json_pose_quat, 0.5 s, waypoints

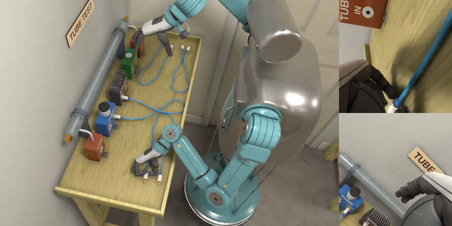R 443 32 417, 0 0 -100, 100 0 0, 96, tips 15 -12 123, 21 106 124, 4 106 125. L 402 308 1, -16 56 -81, -96 -27 0, 10, tips 17 -29 106, 18 -65 108, 7 -44 74. Base. Camera 267 761 1108, 8 -57 -81, -98 -21 5
{"right": {"position": [0.443, 0.032, 0.417], "rotation": [0.000, -0.707, -0.707, 0.000], "gripper": 0.096, "thumb": [0.015, -0.012, 0.123], "index": [0.021, 0.106, 0.124], "middle": [0.004, 0.106, 0.125]}, "left": {"position": [0.402, 0.308, 0.001], "rotation": [0.182, -0.760, 0.574, 0.244], "gripper": 0.010, "thumb": [0.017, -0.029, 0.106], "index": [0.018, -0.065, 0.108], "middle": [0.007, -0.044, 0.074]}, "base": [0.000, 0.000, 0.000]}

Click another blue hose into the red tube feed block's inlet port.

{"left": {"position": [0.402, 0.308, -0.001], "rotation": [0.182, -0.760, 0.575, 0.244], "gripper": 0.003, "thumb": [0.017, -0.031, 0.106], "index": [0.018, -0.057, 0.108], "middle": [0.007, -0.043, 0.073]}}
